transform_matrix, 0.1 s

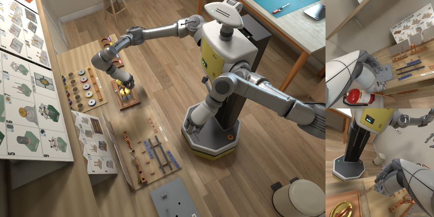R 604 -128 1073, 0 1 -100, -73 68 0, 2, tips 17 41 134, 26 61 135, 6 58 134, -11 46 60. L 426 362 1254, 0 0 -100, -96 -26 0, 35, tips 14 -25 134, 26 -77 136, 7 -77 135, -11 -43 71. Base. Camera 657 691 2061, -15 -50 -85, -91 41 -8
right matrix: -0.682 -0.731 0.004 0.604 -0.731 0.682 0.007 -0.128 -0.008 0.002 -1.000 1.073; gripper: 0.002; thumb: 0.017 0.041 0.134; index: 0.026 0.061 0.135; middle: 0.006 0.058 0.134; ring: -0.011 0.046 0.060
left matrix: 0.265 -0.964 0.003 0.426 -0.964 -0.265 -0.005 0.362 0.005 -0.001 -1.000 1.254; gripper: 0.035; thumb: 0.014 -0.025 0.134; index: 0.026 -0.077 0.136; middle: 0.007 -0.077 0.135; ring: -0.011 -0.043 0.071
base: 0.000 0.000 0.000

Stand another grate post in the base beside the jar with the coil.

right matrix: -0.560 -0.829 -0.006 0.598 -0.829 0.560 0.003 -0.148 0.001 0.007 -1.000 1.066; gripper: 0.000; thumb: 0.011 0.056 0.128; index: 0.023 0.048 0.131; middle: 0.007 0.057 0.134
left matrix: 0.265 -0.964 0.003 0.426 -0.964 -0.265 -0.004 0.362 0.005 -0.002 -1.000 1.254; index: 0.026 -0.076 0.136
